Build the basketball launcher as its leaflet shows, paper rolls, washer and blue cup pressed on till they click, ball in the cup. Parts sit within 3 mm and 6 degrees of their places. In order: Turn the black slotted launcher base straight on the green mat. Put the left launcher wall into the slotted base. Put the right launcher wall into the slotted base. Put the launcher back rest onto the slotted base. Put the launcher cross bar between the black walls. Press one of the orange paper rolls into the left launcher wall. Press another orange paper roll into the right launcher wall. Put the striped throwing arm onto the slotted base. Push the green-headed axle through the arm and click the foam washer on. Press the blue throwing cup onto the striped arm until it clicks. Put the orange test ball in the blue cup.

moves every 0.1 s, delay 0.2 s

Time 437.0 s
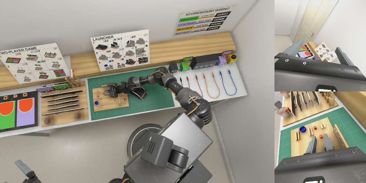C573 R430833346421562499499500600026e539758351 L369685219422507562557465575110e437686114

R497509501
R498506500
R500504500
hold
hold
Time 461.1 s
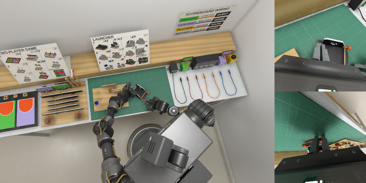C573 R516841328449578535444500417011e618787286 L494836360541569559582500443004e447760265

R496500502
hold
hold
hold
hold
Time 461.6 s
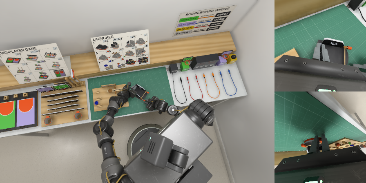C573 R515840329449579534444499417011e616788288 L494836360541569559582500443004e447760265

R500499500
R499499500
R498499501
R497499502
R496499503
R496500503
R495500503
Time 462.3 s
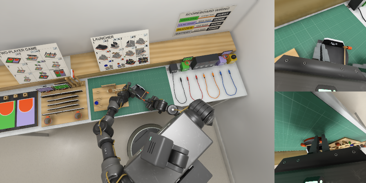C573 R514840330449579534444499417011e616788288 L494836360541569559582500443004e447760265

R495500503
R495500503
R495500503
R495500503
R495500504
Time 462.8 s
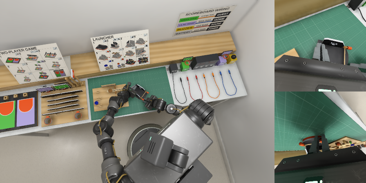C573 R512840331449579534444499417011e614789289 L494836360541569560582500443004e447760265

hold
hold
R499500501
R500500500
R502500499
R503500498
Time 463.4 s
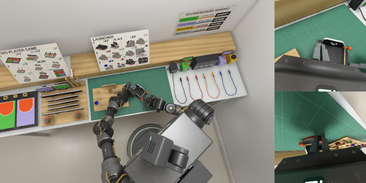C573 R511840332449579534444499417011e613789290 L493835360540569560582501443004e447760265

R504500498
R503500497
R502500498
hold
hold
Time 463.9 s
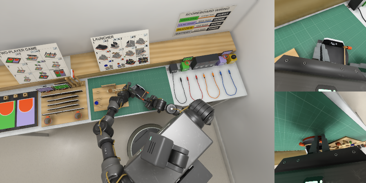C573 R512840331449579534444499417011e614789289 L494836360541569559582500443004e447760265

R501500499500500500513 L499500500500500500510
hold
hold
R500499500
hold
hold
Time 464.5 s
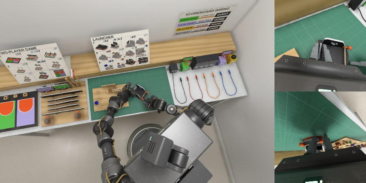C573 R512840331449579535443499417024e614789289 L494836360541569559582500443014e447760265

R501496500500500500508 L500495500
R501492499500499500500 L500488499
R500483499503495499500 L498477495
R497475501507489498500 L495470488501500500500
R491467504513480496500 L489467476501499500500
R485464507519472494500 L483470464501498499500
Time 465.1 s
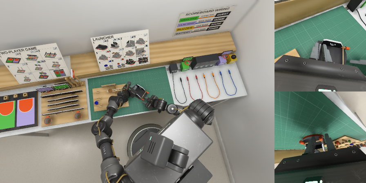C573 R513837331448578534445500416032e615788290 L494832359541569559582500443014e443759264

R480467510524465492500 L478478452502497498500
R476474511526461491500 L474486443502497498500
R475482512528459491500 L472491437502496498500
R475490512528458491500 L472492437502496498500
R476495511528457491500 L472494436503496498500
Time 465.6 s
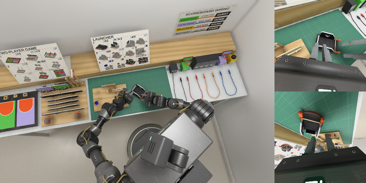C573 R506822334441574532489532406032e615785306 L486819341539567562584501446014e422759248

R476496511527458491500 L473493436503497498500
R476497512528458491500 L472493435502497498500
R476497511528458492500 L472492438502497498500
R476498512529459493500 L474493442502497499500
R477499512530460495500 L478494450502497499500
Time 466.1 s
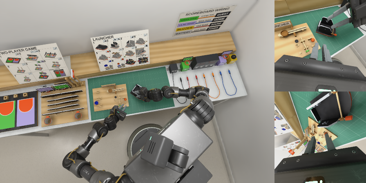C573 R494819339433571522551566444032e608779330 L473815312537564567587501452014e406759217

R476500512532461498500 L484496463502498499500
R476501512533461500500 L490498476
R476502511533462501500 L496499489
R476502513533461501500 L498500496500499500500
R476503512533461502500
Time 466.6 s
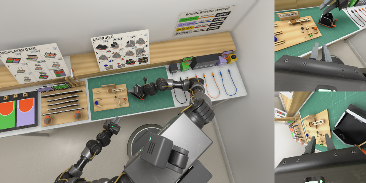C573 R483819345427568511568570522032e599774342 L463812291535561571589501455014e400755192

R476503512534461502500
R477506510534461502500
R478508510533462502500
R480512510531465501500
R482515509526470501500
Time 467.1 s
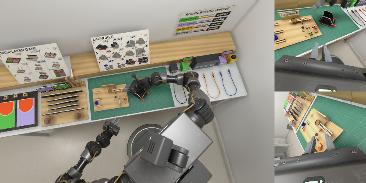C573 R471821350422563498530539587032e588768351 L463812290534561571590501456014e400755191

R487515507519478501500
R492512505513486501500
R497507502507493500500
hold
hold
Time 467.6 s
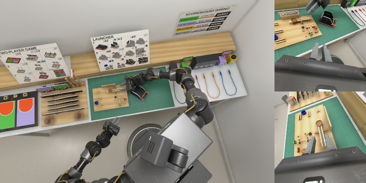C573 R464827354424564488487503599032e576764356 L462813290534561571590501456014e400755191

hold
hold
R497502499
R494504499
R488508497
R483512497
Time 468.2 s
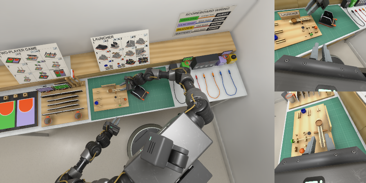C573 R463828355425565488485500599032e575764356 L463813290534561571590501456014e400755191

R482515497
R484515498
R489514499
R494512499
R497509499
